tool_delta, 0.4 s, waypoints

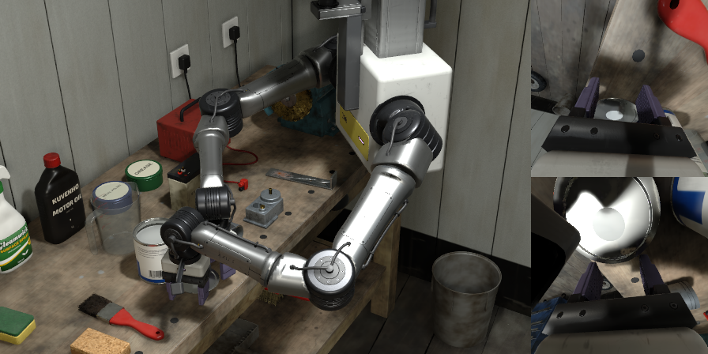R -142 1149 1469, 1 100 1, -67 0 74, 59. L -203 1147 1369, -1 100 -1, -96 -1 27, 59. Base. Camera 1191, -2 53 85, 100 3 0

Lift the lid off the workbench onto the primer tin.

R503501407500502495499 L496500409501498499499 B500500500
